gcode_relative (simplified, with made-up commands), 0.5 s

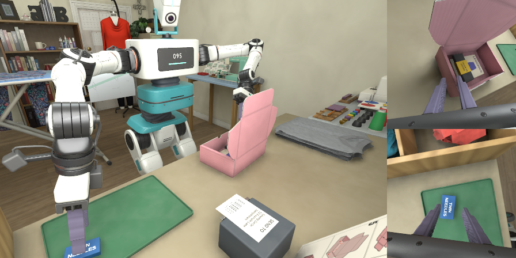R 549 -571 831, -5 -13 -99, -94 34 0, 56. L 466 118 859, 43 -51 -74, -18 -86 49, 28. Base. Camera 944 -595 1213, -69 60 -40, 66 75 0

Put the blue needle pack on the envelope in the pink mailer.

T1 G91 G1 X5.8 Y-2.4 Z-13.8 A-4.0 B-0.7 C1.4 S56.1
T2 G91 G1 X0.0 Y0.0 Z0.0 A0.0 B0.0 C0.0 S26.2
